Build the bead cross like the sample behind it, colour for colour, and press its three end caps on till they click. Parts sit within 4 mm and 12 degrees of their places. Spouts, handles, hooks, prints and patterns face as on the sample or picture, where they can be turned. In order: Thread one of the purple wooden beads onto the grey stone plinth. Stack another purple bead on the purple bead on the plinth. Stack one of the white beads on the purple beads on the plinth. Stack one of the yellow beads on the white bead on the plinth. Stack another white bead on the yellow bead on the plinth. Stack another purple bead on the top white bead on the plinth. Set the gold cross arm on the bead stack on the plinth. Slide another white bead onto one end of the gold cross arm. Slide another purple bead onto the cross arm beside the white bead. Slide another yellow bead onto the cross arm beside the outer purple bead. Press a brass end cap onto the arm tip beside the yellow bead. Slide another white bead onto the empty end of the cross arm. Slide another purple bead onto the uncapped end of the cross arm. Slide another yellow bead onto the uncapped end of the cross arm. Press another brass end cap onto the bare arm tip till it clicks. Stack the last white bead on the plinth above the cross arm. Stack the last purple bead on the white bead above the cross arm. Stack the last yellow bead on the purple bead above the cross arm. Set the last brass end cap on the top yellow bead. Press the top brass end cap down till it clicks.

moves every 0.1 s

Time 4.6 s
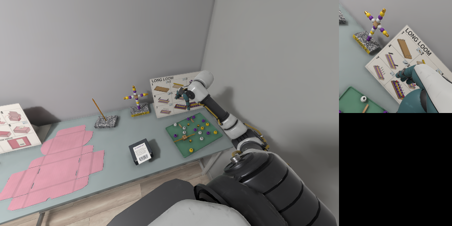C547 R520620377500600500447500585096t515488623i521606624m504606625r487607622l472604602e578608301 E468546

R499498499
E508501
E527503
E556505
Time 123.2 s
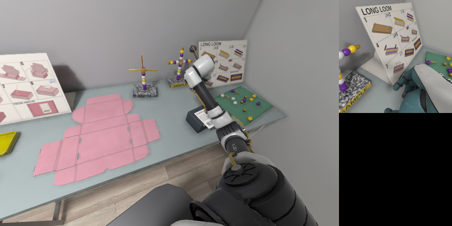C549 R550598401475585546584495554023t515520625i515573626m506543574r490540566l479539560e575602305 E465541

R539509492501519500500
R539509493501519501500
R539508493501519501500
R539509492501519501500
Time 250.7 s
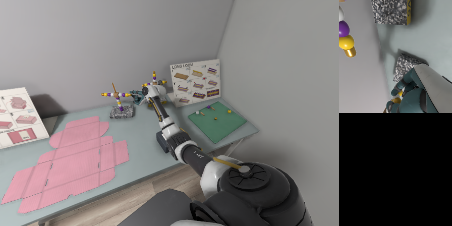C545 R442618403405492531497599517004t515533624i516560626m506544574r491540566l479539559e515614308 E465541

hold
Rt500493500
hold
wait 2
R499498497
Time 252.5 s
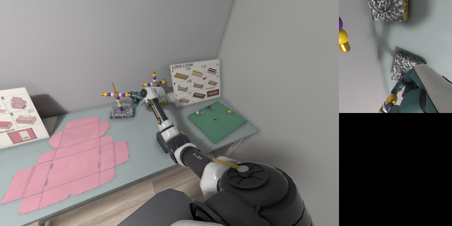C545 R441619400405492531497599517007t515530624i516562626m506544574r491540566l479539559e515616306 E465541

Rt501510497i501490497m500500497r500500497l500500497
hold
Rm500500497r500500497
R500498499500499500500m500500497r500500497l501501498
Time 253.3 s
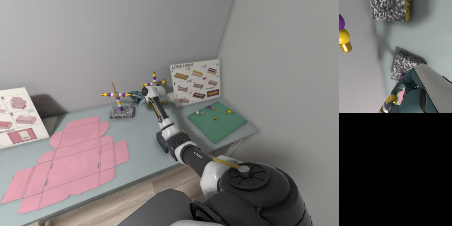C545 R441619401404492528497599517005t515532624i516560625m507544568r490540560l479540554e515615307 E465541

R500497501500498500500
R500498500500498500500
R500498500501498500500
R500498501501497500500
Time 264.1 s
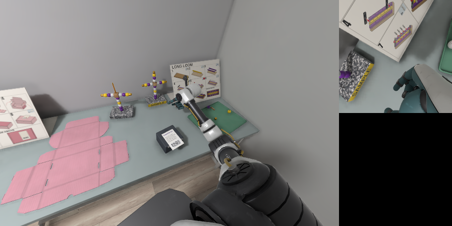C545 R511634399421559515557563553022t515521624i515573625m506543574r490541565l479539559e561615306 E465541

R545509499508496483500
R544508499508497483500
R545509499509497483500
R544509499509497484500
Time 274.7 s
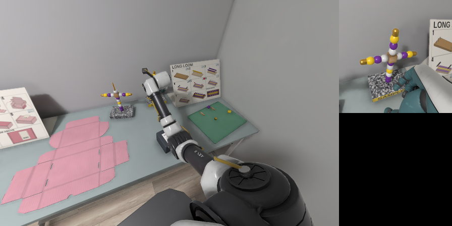C545 R481617406457589515532500595022t515521625i515573626m506544574r490540566l479539559e516614309 E465541

R552508505500507500500
R552508505500508500500
R552509505500508500500
R552510505500507500500
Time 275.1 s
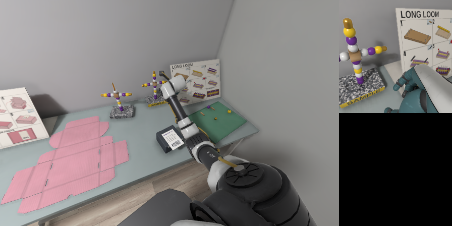C545 R504621409459589520543500590022t515521625i515573626m506544574r490540566l479539559e536617309 E465541

R551510505500507500500
R551510505500507500500
R552511505500508500500
R551511505500508500500
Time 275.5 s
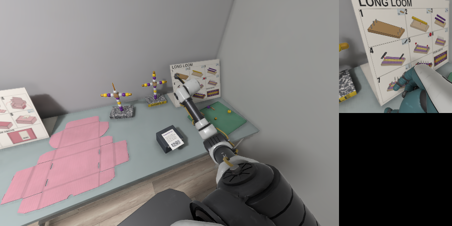C545 R526627412461589524553500585022t515521625i515573626m506544574r490540566l479539559e556615308 E465541

R551512506500507499500
R550512506500507499500
R551513505500508500500
R551514505500508500500
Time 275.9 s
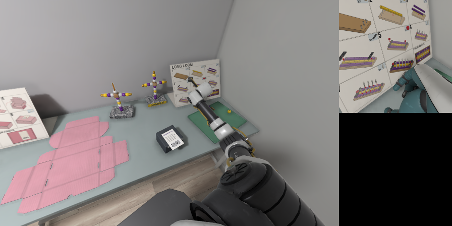C545 R549633415464589528562500579022t515521625i515573626m506544574r490540566l479539559e571609305 E465541

R550515505500507500500
R549516505501507500500
R550517505501508499500
R549518505500508499500
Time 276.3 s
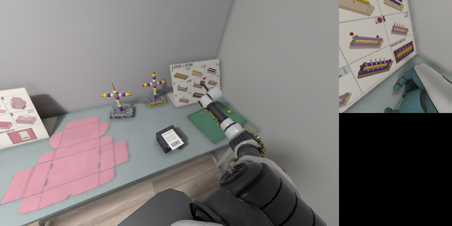C545 R571642418468589532570500571022t515521625i515573626m506544574r490540566l479539559e579604304 E465541

R546520505500507500500
R535522503500506500500
R524523501500504499500
R512521500
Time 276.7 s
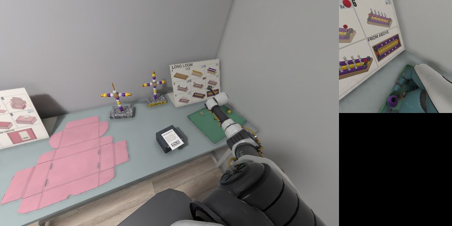C545 R585652420470589534575500566022t515521625i515573626m506544574r490540566l479539559e577604305 E465541

R503518499501501500500
R499510498
hold
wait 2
Rt500506500i500493500
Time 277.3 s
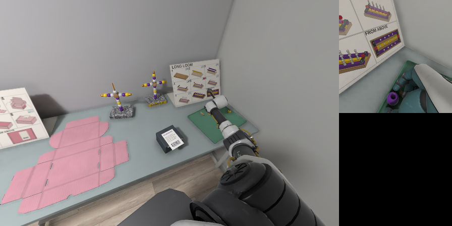C545 R585656420470589535575500566022t515521625i515573626m506544574r490540566l479539559e574606306 E465541

hold
Rt500506500i500493500
Rt500505499i500495499
Rt500513496i501487496m500500498r500500498l500500499
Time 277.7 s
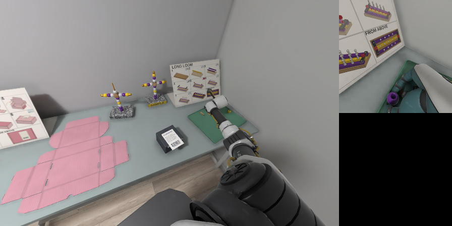C545 R585656420470589534575500566013t516526625i515565626m506544574r490540566l479539559e575606306 E465541

Rt500503500i500499500m500500501r500500501l500500501
R499491499i500499500m500500501
R498480498t500505499i501494499m500499500r500500499l501500500
R489471497500498500500t501511496i502487496m500500497r500500497l501500497
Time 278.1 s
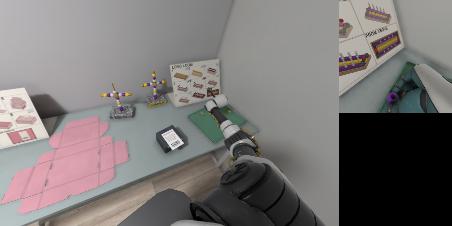C545 R585653420470589534575500566010t515529625i515564625m506543574r490540566l479539560e576605305 E465541

R474466495500496500500t500509497i501491497
R461467494500494500500t501506498i501494498m500500497r500500497
R453469493500493500500t500505499i500496499m500500497r500500497l500500498
R450472493500493500500t501507498i501494498m500500497l500500498
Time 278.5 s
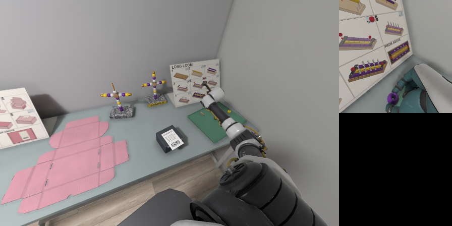C545 R572641419468589533571500570009t515529624i516563625m506543571r490540563l479539557e580603304 E465541

R449475493500492500500t501509498i501491498m500500497r500500497l500500498
R449476493500492500500m500500497l501501498
R449477493500492500500t501510498m500500497r500501497l501501498
R449478493500493500500t501509498m500500497l500501498
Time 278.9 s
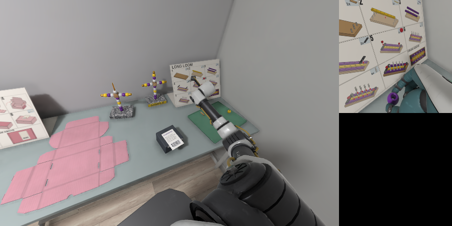C545 R551631416465589529563499578009t515529624i515563625m507544567r490540560l479540554e572608306 E465541

R447478493500493500500t501506499i501494498m500500497r500501498l500500498
R447479493500492500500t501504499i501496499m500501498r500501499l500501499
R448479492500492500500t500503499i500497499m500501501
R448480492499492501500t500502499i500498499m500500503r500501502l500500502
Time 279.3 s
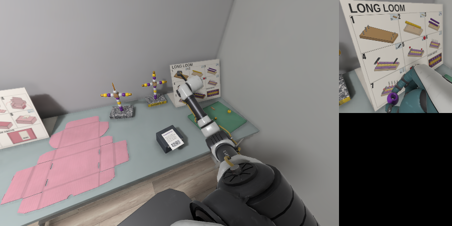C545 R525622413462589524553499585010t516529624i515563625m507544564r490541557l479541552e556613309 E465541

R447480493500493501500t500502500m500499504r500500503l500499503
R447481493500493500500t500504499i501496499
R447481492500492500500t500508498i501492498
R448481493500492500500t501513497i502488497m500501499r499501499l500500499
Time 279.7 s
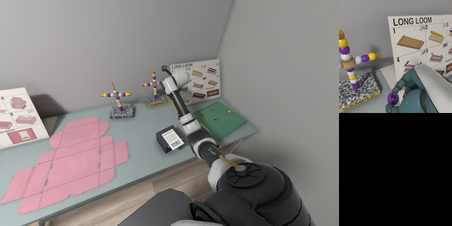C545 R502614410459589519543500590009t515529624i515564625m507543568r490541560l478540555e535613312 E465541

R448482493500493500500t501512497i502487497m500501498r499501497l500501498
R447482492500493500500i502488497m500500497
R447482492500493500500t501509498i501490497m500500497r500501497l501501498
R447481493501493500500t501506499i501493498m500501498l500501498
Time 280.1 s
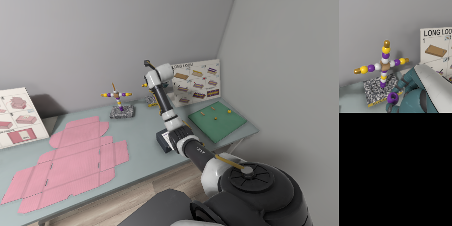C545 R479607407457589514533500595009t515530624i516563625m507544565r490542558l478541553e515609313 E465541

R447481493501493500500t500504499i500495498
R447482492500492500500t500503499i500497499m500500501r500500501l500499501
R447482492500492500500t500503499i500498499m500499503r500499502
R446481492500493501500t500502500i500498500m500499504r500499503l501498503
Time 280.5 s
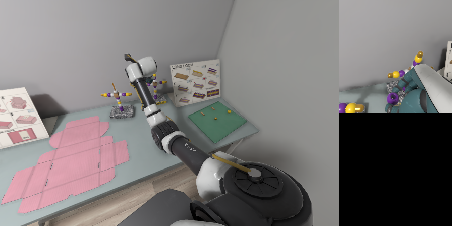C545 R459601404456589510523500597010t515528624i515563625m507545564r490543557l478541552e498599311 E465541

R447481492500493501500t501505499i501495499
R448481493501493500500t501508498i501492498m499500500l501500500
R450482493501493500500t501507498i501493498m500501498r500501498
R457484493500494500500t501506499i501494499
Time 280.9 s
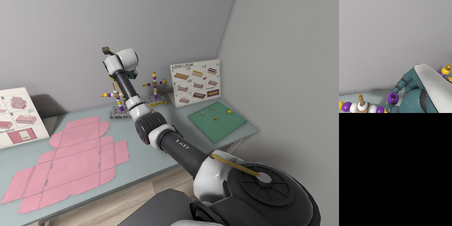C545 R436593401455589505512500599009t516529624i515563625m506544567r490542559l479540554e486586310 E465541

R470488494500496500500t500505499r500500499
R482492496i501495499m500500501
R493495498501499501500t500504499i500496499r500499501l500500501
Rt500503499i500497499m500499502r500499502
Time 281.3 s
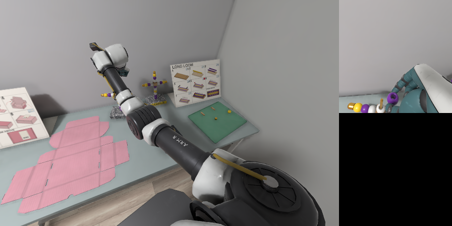C545 R425589400455589503507500600010t515529624i516564626m507544566r490542558l479541553e482579310 E465541

Rt500502500m500499503r500499503l500500502
R500499498t500501500i500498500m499499503l501499502
Rm499500503r500500503l501499502
Rm500500503l500499502
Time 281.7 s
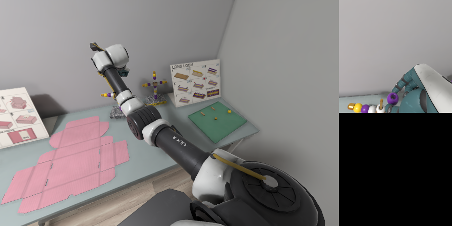C545 R425589400455589503507500600010t515528625i515564626m506543569r490541562l479540556e482580309 E465541

Ri500498499r500500502l500500502
Rm500500502
Rt500501500
Ri500499500m500500501r500500501l500500501
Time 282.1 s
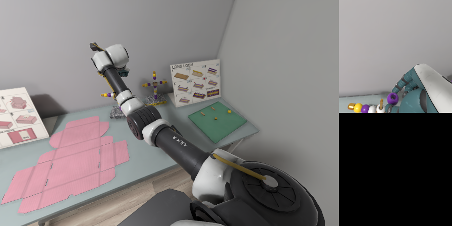C545 R425589400455589503507500600010t515528625i515564625m507543571r490541563l479540557e482580309 E465541

hold
R498499498m500500501
R491500498
R484502499
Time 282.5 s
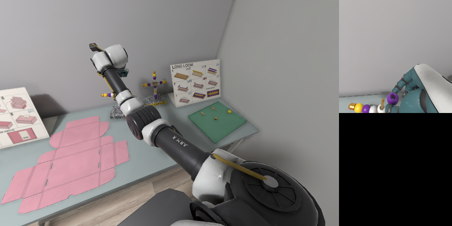C545 R423590400455589503507500600011t515528625i515564626m507543572r490541564l478539558e481579309 E465541

R485505499
R491508499r500499501
R497510499
R500513499
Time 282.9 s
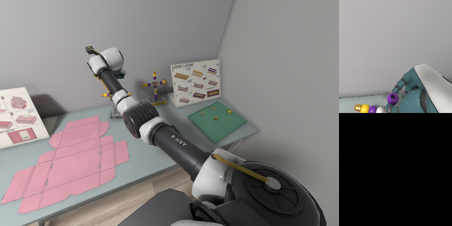C545 R419593400455589503507500600011t515528625i515564626m507543573r490540565l478539558e480576309 E465541

R500519498
R500523498
R500521498
R500515498
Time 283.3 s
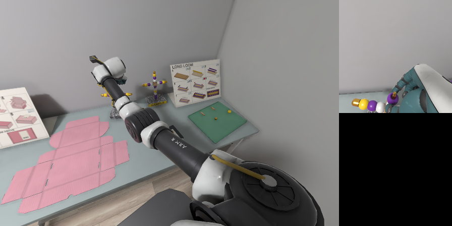C545 R419603400455589503507500600011t515528625i515564626m507543573r490540565l478539558e481581308 E465541

R500508498
hold
hold
hold
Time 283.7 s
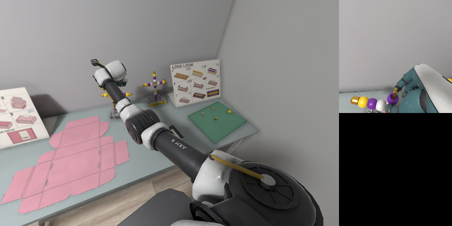C545 R419606400455589503507500600011t515528625i515564626m507543573r490540565l478539558e481583307 E465541

hold
hold
R501497498
hold
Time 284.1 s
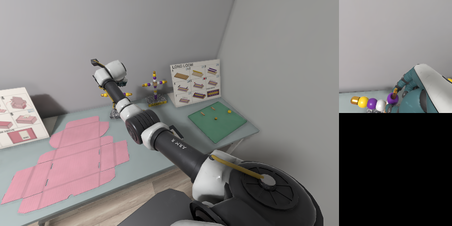C545 R419605400455589503507500600011t515528625i515564626m507543573r490540565l478539558e481583307 E465541

hold
R500498499
hold
hold
